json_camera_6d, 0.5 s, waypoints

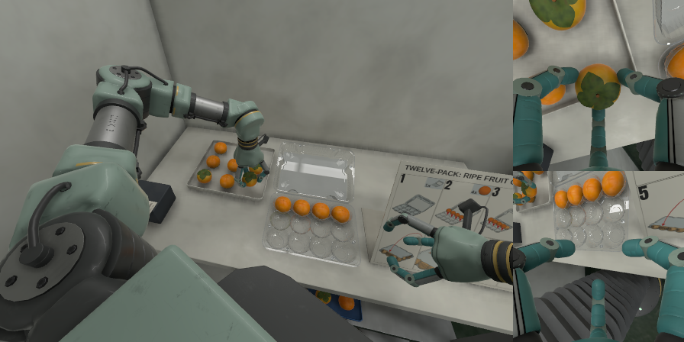R 301 155 462, -38 14 91, 49 87 8, 60, tips 0 -38 139, 33 19 139, -33 19 139. L -24 25 744, 1 70 72, 99 10 -11, 50, tips 0 33 146, 30 -17 146, -27 -16 146. Base. Head 39 46. Camera 624, 0 -69 -72
{"right": {"position": [0.301, 0.155, 0.462], "rotation": [0.782, -0.480, 0.397, 0.494, 0.866, 0.075], "gripper": 0.060, "thumb": [0.000, -0.038, 0.139], "index": [0.033, 0.019, 0.139], "middle": [-0.033, 0.019, 0.139]}, "left": {"position": [-0.024, 0.025, 0.744], "rotation": [0.148, -0.709, 0.690, 0.989, 0.099, -0.110], "gripper": 0.050, "thumb": [0.000, 0.033, 0.146], "index": [0.030, -0.017, 0.146], "middle": [-0.027, -0.016, 0.146]}, "base": [0.000, 0.000, 0.000], "head": [0.674, 0.799]}

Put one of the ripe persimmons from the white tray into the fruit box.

{"right": {"position": [0.303, 0.148, 0.460], "rotation": [0.724, -0.560, 0.403, 0.464, 0.827, 0.316], "gripper": 0.059, "thumb": [0.000, -0.037, 0.140], "index": [0.033, 0.019, 0.139], "middle": [-0.033, 0.019, 0.139]}, "left": {"position": [0.036, 0.012, 0.659], "rotation": [0.142, -0.571, 0.808, 0.962, -0.114, -0.250], "gripper": 0.035, "thumb": [0.000, 0.028, 0.145], "index": [0.023, -0.013, 0.144], "middle": [-0.023, -0.013, 0.145]}, "base": [0.000, 0.000, 0.000], "head": [0.673, 0.798]}
